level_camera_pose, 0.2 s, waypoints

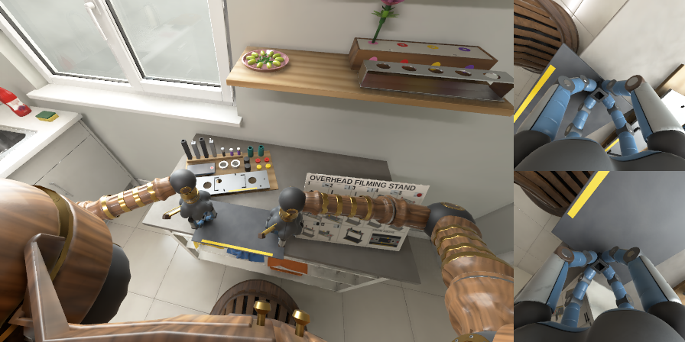R 106 784 276, 0 100 0, 19 0 98, 19, tips 0 -20 177, 20 0 177, 0 19 177, -19 0 177. L -238 784 344, 0 100 0, -98 0 19, 19, tips 0 20 177, 21 0 177, 0 -19 177, -18 0 176. Base. Camera 810, 0 79 61, 100 0 0
R527696319500600500519500598019t500500500i500500500m500500500r500500500 L441696336500600500402500519019t500500500i500500500m500500500r500500500 B500500500

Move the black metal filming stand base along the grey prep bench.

R527696319500600500519500598004t500515491i478500486m500479486r521500487 L441696336500600500402500519004t500486491i479500486m500520487r519500487
